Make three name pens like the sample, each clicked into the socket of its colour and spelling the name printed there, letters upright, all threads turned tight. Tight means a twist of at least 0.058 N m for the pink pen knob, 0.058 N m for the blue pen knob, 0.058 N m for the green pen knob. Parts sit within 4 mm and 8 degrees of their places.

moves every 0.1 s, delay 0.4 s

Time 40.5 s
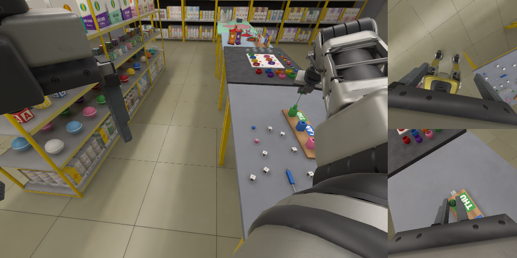C541 R622591423528577558590500456017e570523335 L467537277500600500576500564110e410493235

R500525501e501524500 L500526500e499523501
R500522500e501522500 L500522500e500521500
R501515500e499517500 L500515500e501518499
R500506500e499508500
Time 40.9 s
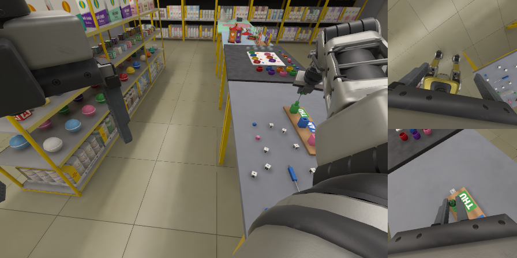C541 R622592423528577558590500456017e570522335 L467538277500600500577500564110e410492235

hold
hold
hold
hold
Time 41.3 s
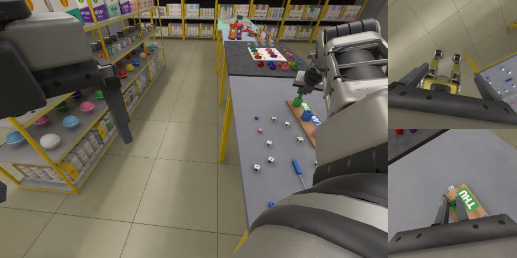C541 R622591423528577558590500456017e570522335 L467538277500600500576500564110e410493235

R500500500500500500514
hold
hold
hold
R500498500
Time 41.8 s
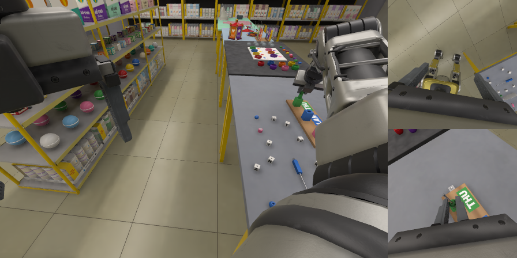C541 R622591423528577558590500456017e570523334 L467537277500600500576500564110e410493235

R500488500
R500476500
R499465500e490481500
R499460499e488478499
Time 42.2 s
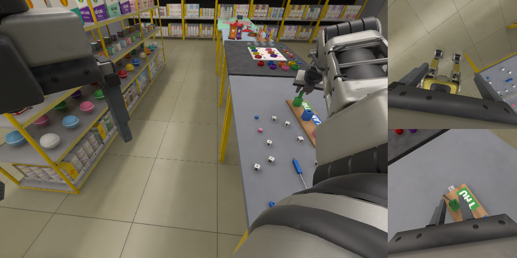C541 R622591423528577558590500456031e570523334 L467537277500600500577500564110e410493235

R497458496e487473497
R496460491e486470495
R494461488
R494463487
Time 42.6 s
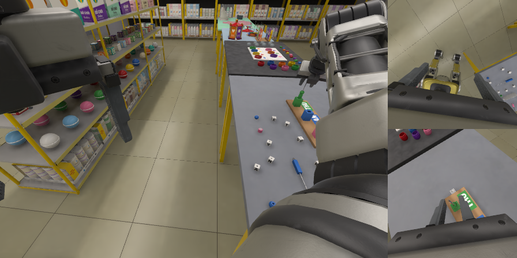C541 R622580423528577558590500456031e568517334 L467537277500600500576500564110e410493235

R495470489
R497480493
R498491497
hold
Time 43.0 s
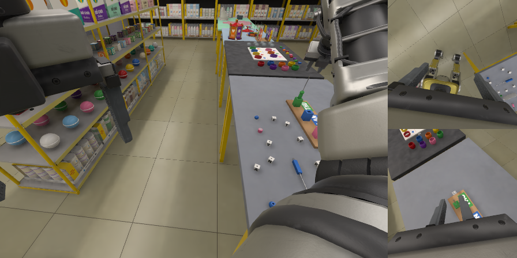C541 R620565420528577558590500456031e563505332 L467538277500600500576500564110e410493235

hold
hold
hold
R500499500 L500499500
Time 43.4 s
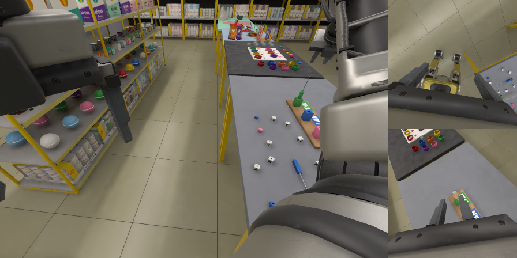C541 R619555416528577558590500456031e560497329 L467538277500600500577500564110e410493235

R500494500e501494499 L500494500e500495500
R500486500e501486500 L500486500e500486500
R500479500e500480500 L500479500e500479500
R500475500e499478500 L500476500e501477500
R500475500e499478500 L500476500e501478500
R500479500e500479500 L500479500e500479500
R500486500e501482501 L500486500e499482501
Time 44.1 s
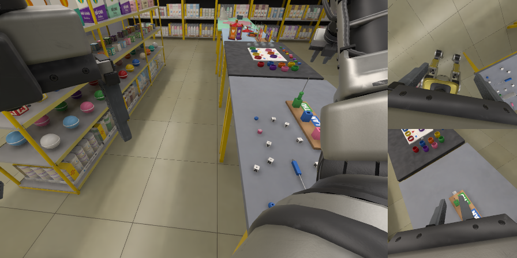C541 R618555416528577558590500456031e560497329 L467537277500600500576500564110e410493235

Re501491501
hold
hold
hold
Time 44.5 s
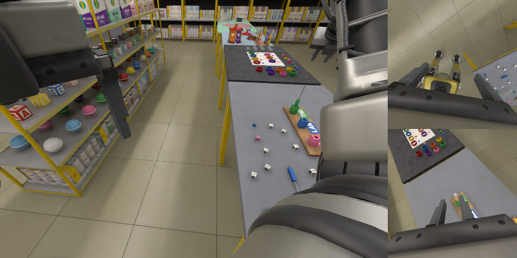C541 R618554416528577558590500456031e559497329 L467536277500600500576500564110e410493235

R500499500
hold
hold
R500499500501500501500
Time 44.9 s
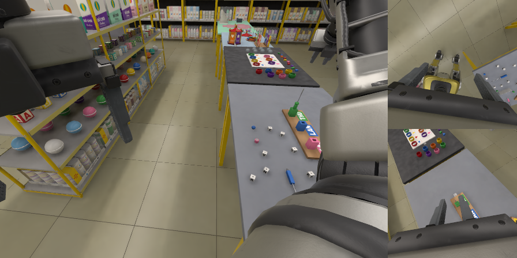C541 R619555416528577557590500456031e560497329 L467538277500600500577500564110e410493235

R501498499502500502500
R501498498502501503500
R502497498503501503500
R502496499503500504500
R502496498504500505500
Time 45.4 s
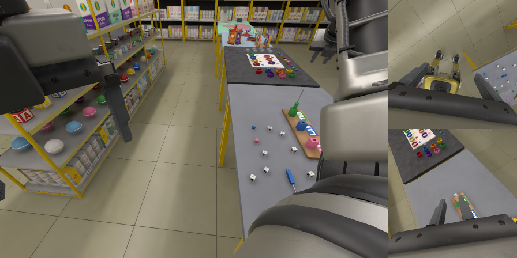C541 R618555416528577558590500456031e560497329 L467537277500600500576500564110e410493235

R502496498505501506500
R502495497506501506500
R502494497507501507500
R502495497507501508500
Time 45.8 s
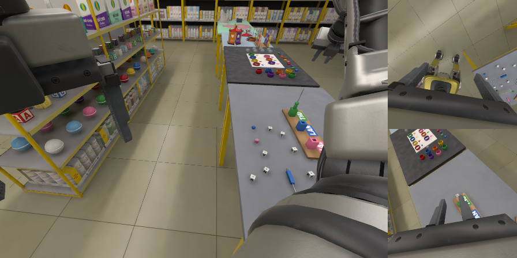C541 R619554416524575561589507456031e562495327 L467537277500600500576500564110e410493235

R502495497507501508500
R501496497508501509500
R500495497509501510500
R499496497509501511500
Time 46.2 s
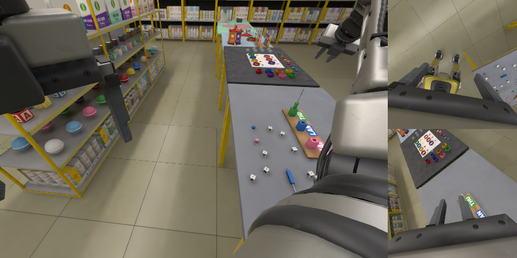C541 R620552415519573566588517456031e567492323 L467537277500600500576500564110e410493235

R499496497509501511500
R497497497509501512500
R495497497510501512500
R494497498510501512500
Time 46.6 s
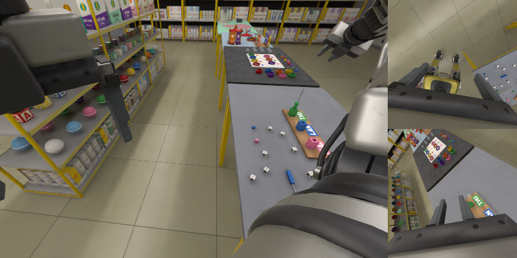C541 R620549413510566575583536458031e574490317 L467537277500600500576500564110e410493235

R491497499510501513500
R489497500510501514500
R488497500510501514500
R487496501510501514500
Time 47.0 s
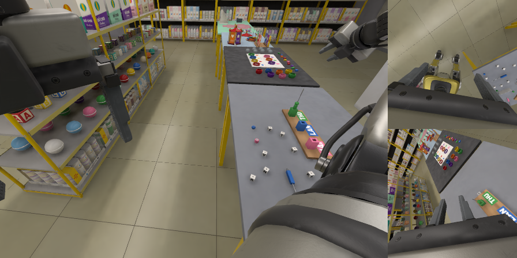C541 R619548412500556583574555463031e583489310 L467537277500600500576500564110e410493235

R488497501509502513500
R490499501508503512500
R492502501506504510500e520520486
R495506501503505509500e519522487
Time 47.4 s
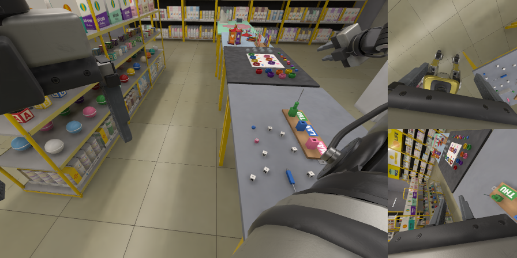C541 R615547412491542590561574471031e593492303 L467537277500600500576500564110e410493235

R497511501501505507500e517524490
R498516501498506506500e515525492
R496520501495505505500e513526494
R492522501493504504500e510526497
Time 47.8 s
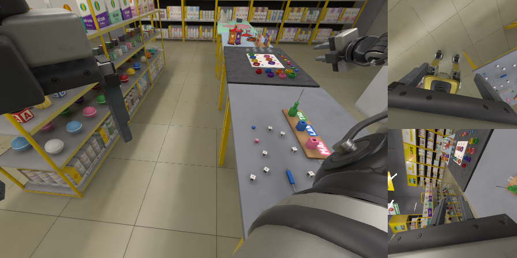C541 R610546412489529595545587478031e601499296 L467537277500600500576500564110e410493235

R488523501492502504500e508526499
R481522501492500504500e507527500
R474520501491497503500e505527503
R469517502491496502500e502524505
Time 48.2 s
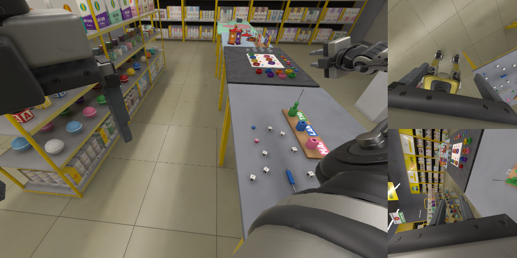C541 R609551412493530595535590474031e608510293 L467538277500600500577500564110e410493235

R464512501491493503500e500521508
R461507500492491502500e499521509
R458503499492489502500e498520509
R456499498493488501500e497519511
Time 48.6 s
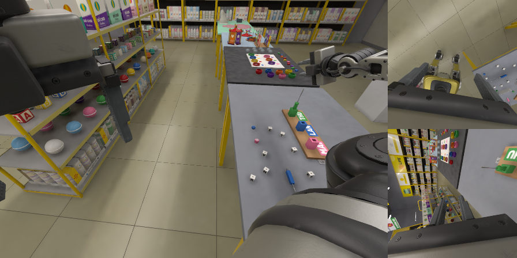C541 R601562413492542590530587462031e611521293 L467538277500600500577500564110e410493235

R456494496494487500500e496515511
R456490494495485500500e494513512 Le501502501
R455487492496484499500e493511512
R453486490497482498500e492508514
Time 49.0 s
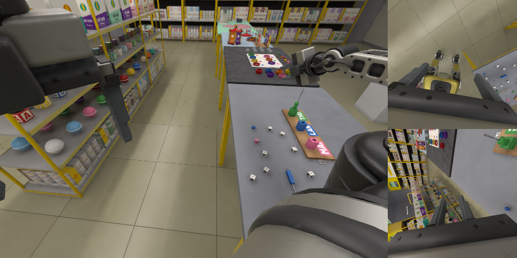C541 R585566412480553583533583455031e610530297 L467537277500600500577500564110e410493235

R450487486496480496500e490506516
R446489480496477493500e489502518
R441491474496473490500e486498520
R438496466496469486500e485493522
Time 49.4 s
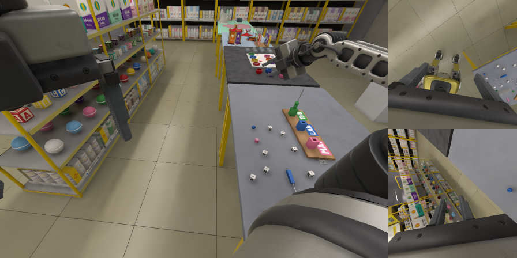C541 R566561410464559572543579457031e608536302 L467537277500600500576500564110e410493235

R440499458496466482500e483488523
R447503453496466479500
R457504453497467478500
R469507455497468478500e481482518 Le500500500
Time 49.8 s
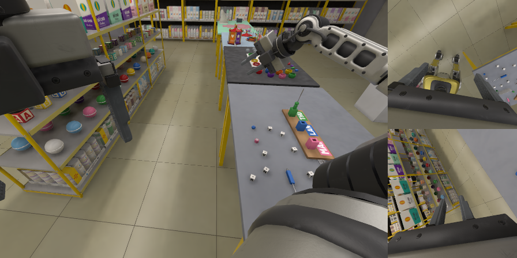C541 R543557401449567553563572471031e603537309 L467537277500600500576500564110e410493235

R480507458497471479500e482479515
R488504461497474479500
R494504466498477481500
R498503473498480483500
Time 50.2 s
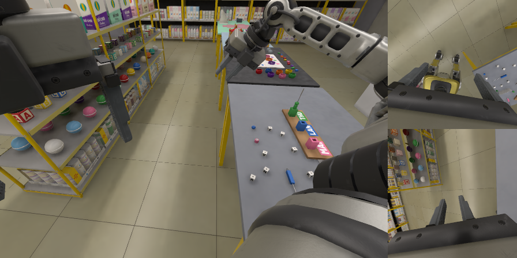C541 R520557381452584524588548507031e595531319 L467537277500600500576500564110e410493235

R501502478498483485500e488484506
R503501481498486487500e490484504
R504499484499489489500e492488503
R504499488499491491500e494491502
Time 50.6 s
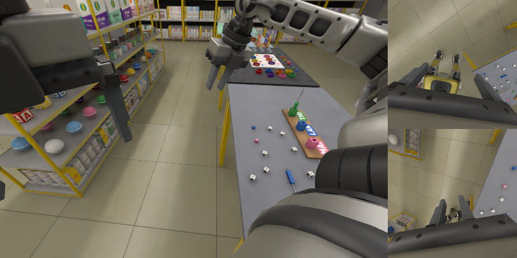C541 R514560365474596507589521541031e588524324 L467537277500600500576500564110e410493235

R503500492499494494500
R502499496499496496500
hold
R500500499
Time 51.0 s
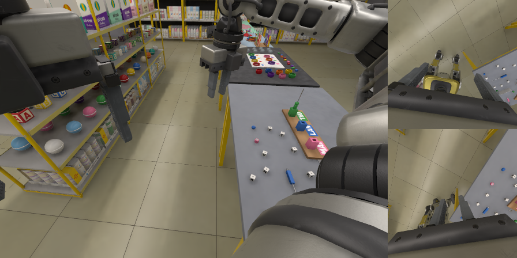C541 R515560356493600501580505559031e584518326 L467537277500600500577500564110e410493235

hold
R500500500
hold
B500500503
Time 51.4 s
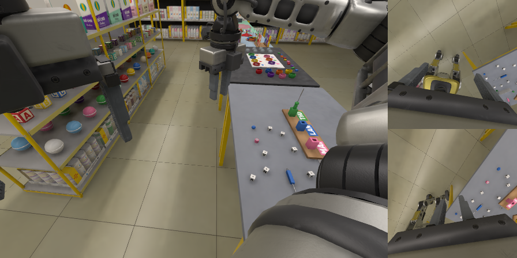C541 R517560354500600500576500565031e582516327 L467537277500600500577500564110e410493235

B499500511
B497500522
R499500500 B496500535
B494500546
R499500500 L499500499 B493500556
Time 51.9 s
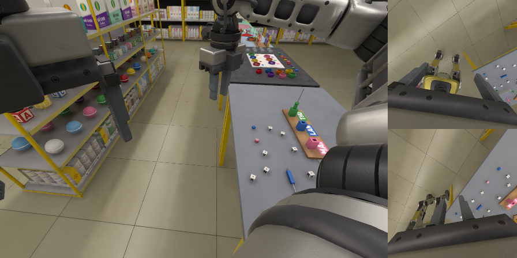C541 R517560354500600500576500565031e582516327 L467537277500600500576500564110e410493235

B492499564
R499500499 B492499570
R499500500 B492499574
B491500577
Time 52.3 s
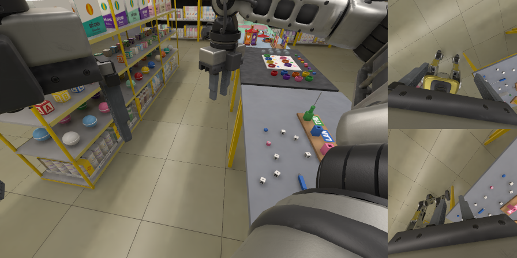C541 R516560354500600500576500564031e580516328 L467537277500600500576500564110e410493233

B491500579
B491499578
B491499574
B492499568
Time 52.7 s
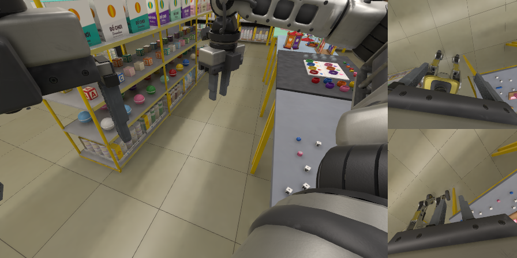C541 R516560354500600500576500564031e582516327 L467537277500600500576500564110e410493235

B493500562
B494500554
B495500544
R501500500 B496500533
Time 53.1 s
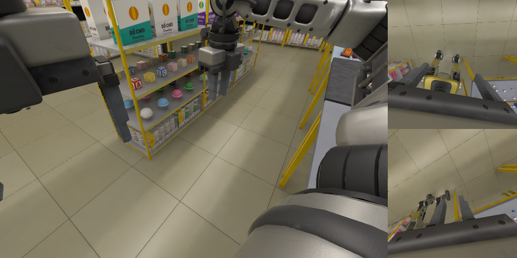C541 R516560354500600500576500565031e580516328 L467537277500600500576500564110e410493232

B497500521
R501500500 B499500509
R502500500 L501500501 B501500500
B503500494
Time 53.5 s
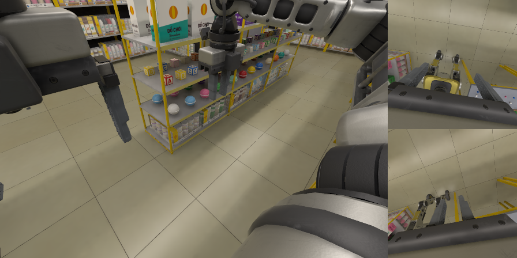C541 R516560354500600500576500564031e582516327 L467537277500600500577500564110e410493235

B506500489
B508500485
B510500481
B513499477
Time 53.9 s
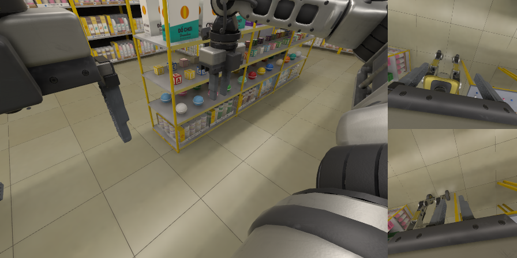C541 R517560354500600500576500564031e582516327 L467537277500600500577500564110e410493235

B516499473
B518500468
B520500464
B522499460
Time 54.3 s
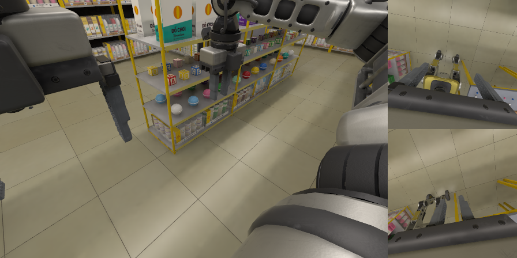C541 R517560354500600500576500564031e583516327 L467537277500600500576500564110e410493235

R501500500 B524499456
B526499452
B528499449
R500500500 B530498446
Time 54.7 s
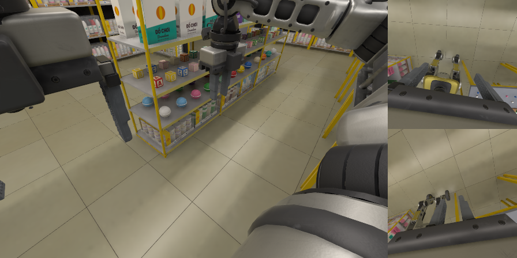C541 R517560354500600500576500564031e583516326 L467537277500600500576500564110e409493238

B532498442
L501500501 B534498438
B536498435
B538498432
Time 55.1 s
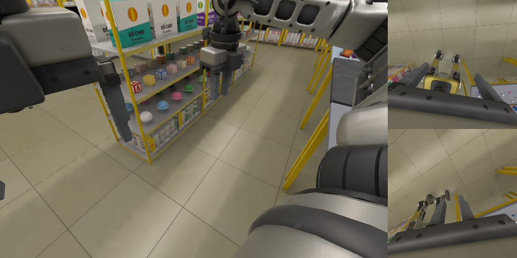C541 R517560354500600500576500564031e584516326 L467537277500600500576500564110e409493239

B539497430
B540497427
B541497425
R501500500 B543497422
